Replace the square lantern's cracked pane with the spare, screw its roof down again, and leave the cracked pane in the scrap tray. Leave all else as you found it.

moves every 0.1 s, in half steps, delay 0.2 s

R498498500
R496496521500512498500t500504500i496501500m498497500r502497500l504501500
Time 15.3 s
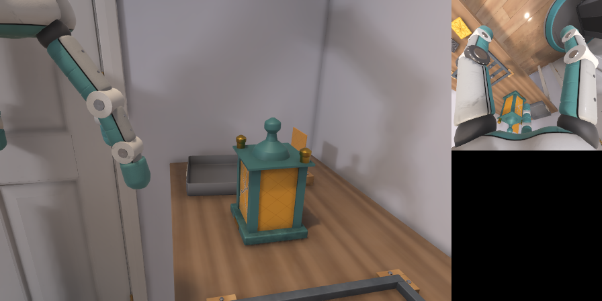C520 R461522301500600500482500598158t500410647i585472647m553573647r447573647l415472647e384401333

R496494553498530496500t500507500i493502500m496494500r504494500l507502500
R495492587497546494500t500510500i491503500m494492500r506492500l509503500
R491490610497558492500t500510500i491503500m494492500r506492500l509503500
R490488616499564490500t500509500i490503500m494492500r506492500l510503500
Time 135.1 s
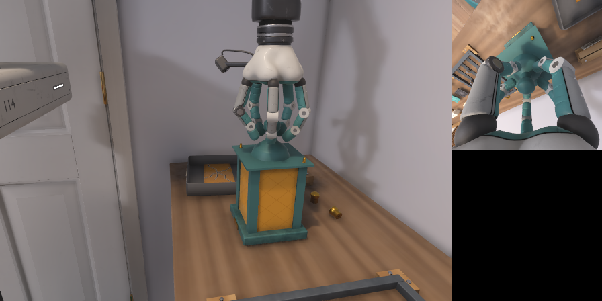C520 R521537377502600498598499517042t500471647i528491646m517523647r483524647l472491646e445407361

R500444498
R504438503500492500500
R515438510500478502500t500502500i499500500m499499500r501498500l501500500
R540464527500448502500t500505500i496501500m497496500r503495500l504501500
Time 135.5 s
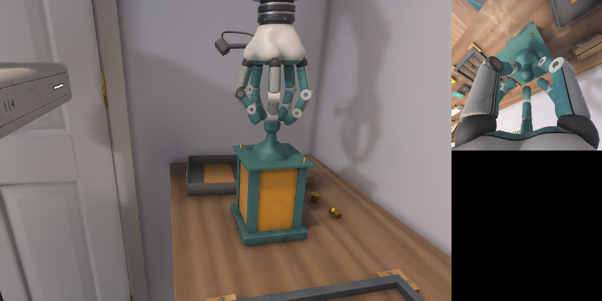C520 R521528377502600498598498517042t500471647i528491646m517524647r483524647l472491646e440404360

R564496545498418502500r503496500
R577514553499402504500i496501500l504501500
R579516555500400504500t500502499i497501499m498497498r503497498l503501499
R575516553502400502500t500506497i492502497m495493496r505492496l507502497
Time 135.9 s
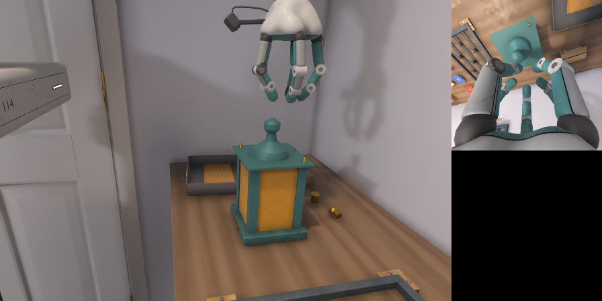C520 R531521384501600498580500559034t500475647i525492646m515520647r485520647l475492646e448409364

R571520552502400500500t500500501i499500500m500500501r499500500l501500500
R562540543502400500500t500498501m501502501r498502501
R551564534502402500500m502503502
R529590521502410500500t500499500l499500501
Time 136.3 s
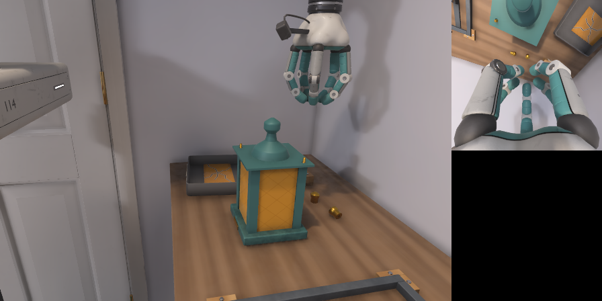C520 R546525395500600499528501596024t500479645i520493645m512516645r488516645l479493645e458418368

R511608507502422500500
R500612500502444498500
R498604496502464498500
R496584497
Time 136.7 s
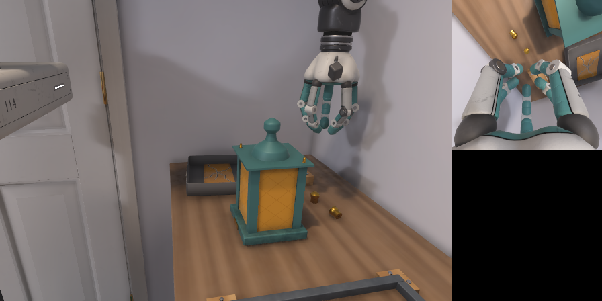C520 R554543400499600500462500593032t500476646i522493646m514519646r486519646l477493646e469431373

R498560496500496500500
R498528498
hold
R498498498502500498500
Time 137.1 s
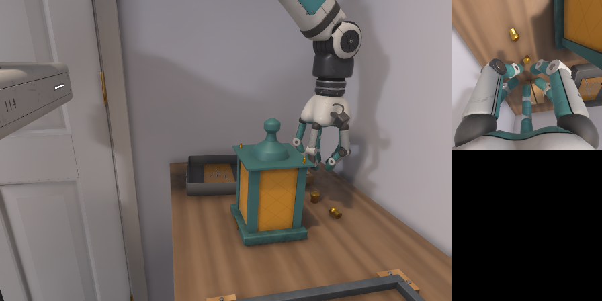C520 R554562400499600500448500585032t500476646i523493646m514519647r486519646l477493646e475440375

hold
R500498496500500500500
hold
R498498498
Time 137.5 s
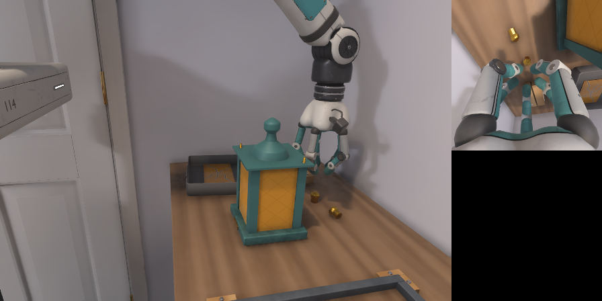C520 R554563400500600500447500585032t500476646i523493646m514519647r486519646l477493646e475440375

hold
R498500498
R498518496
R498538496
R498552496
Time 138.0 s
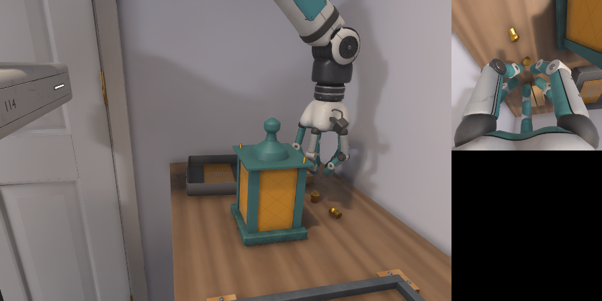C520 R554564400500600500447500585032t500476646i523493646m514519647r486519646l477493646e475440375

R498554498
R496548497
R498540498
R498534498
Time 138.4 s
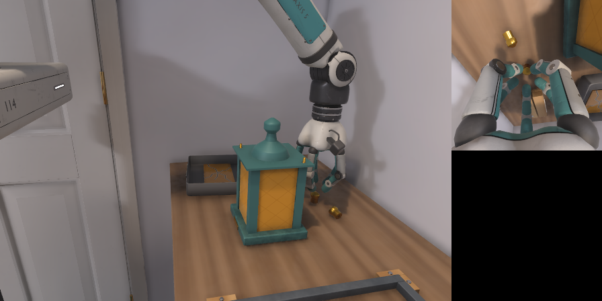C520 R553575400499600500447500585032t500476646i523493646m514519647r486519646l477493646e478447376

R498530498
R498516498
hold
hold
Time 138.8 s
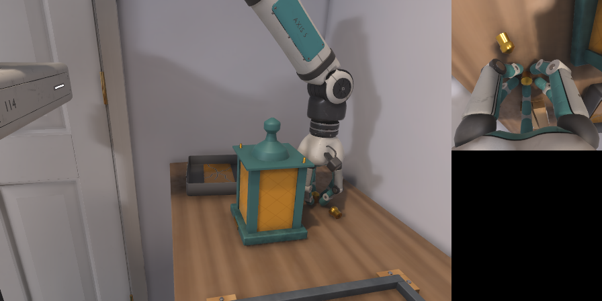C520 R553583400500600500447500585032t500476646i523493646m514519647r486519646l477493646e481453376

Rt500503500i498501500m498497500r502498500l503501500
Rt500505500i496501500m497496500r503497500l504501500
Rm497496500l505501500
Rt500505500i496501500m497496500r503496500l505501500
Rt500505500i496501500m497496500r502496500l505502500
